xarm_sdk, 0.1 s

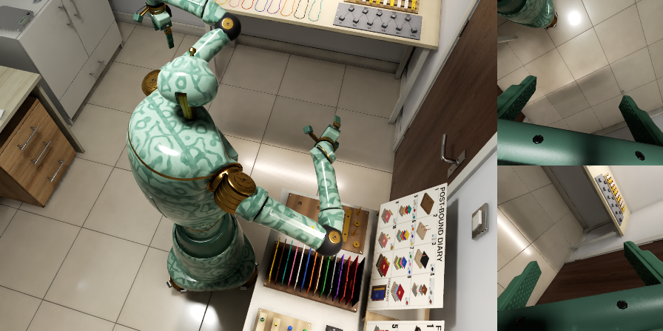R 527 -132 306, 66 57 -49, 57 3 82, 110. L 189 489 479, 0 0 -100, 0 100 0, 110. Base. Camera -187 -711 1521, 27 44 -86, 84 -55 -2
right.set_servo_cartesian([527.2, -131.8, 306.4, 120.8, -17.7, 120.2])
right.set_gripper_position(850)
left.set_servo_cartesian([188.7, 489.0, 479.3, 179.7, 0.0, -180.0])
left.set_gripper_position(850)
base.move(0.0, 0.0, 0.0)

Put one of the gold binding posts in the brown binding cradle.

right.set_servo_cartesian([516.4, -223.7, 246.0, 143.2, -21.6, 95.4])
left.set_servo_cartesian([188.6, 489.0, 479.2, 179.7, 0.0, -180.0])
base.move(-0.1, 0.0, 0.0)
